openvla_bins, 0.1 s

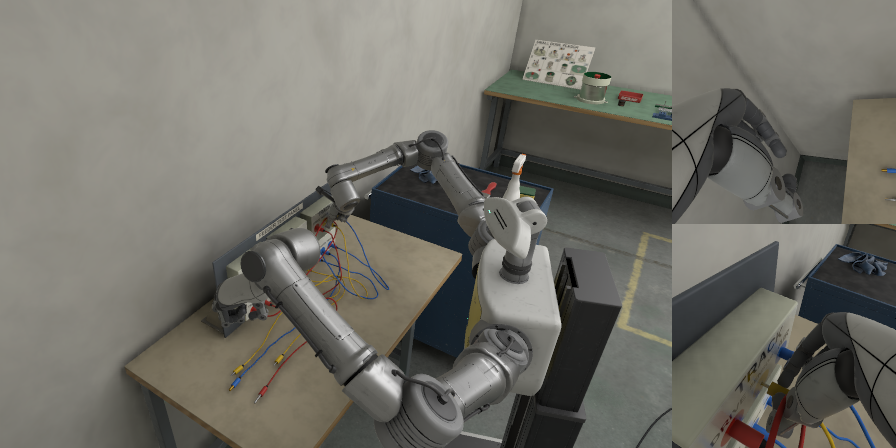R -19 0 1785, -41 70 59, 43 -42 80, 1, tips 17 38 123, 20 60 124, 7 49 68, -11 46 61. L -186 189 1010, -2 73 68, 100 -2 5, 10, tips 17 -32 122, 18 -70 124, 7 -47 80, -11 -43 71. Base. Camera 1171, 1 -84 -54

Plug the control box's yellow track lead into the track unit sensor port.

125 127 130 128 128 128 1 128 129 128 128 128 128 128 128 128 128 128 128 128 128 128 128 128 128 25 128 128 128 128 128 128 128 128 128 128 128 128 128 128 128
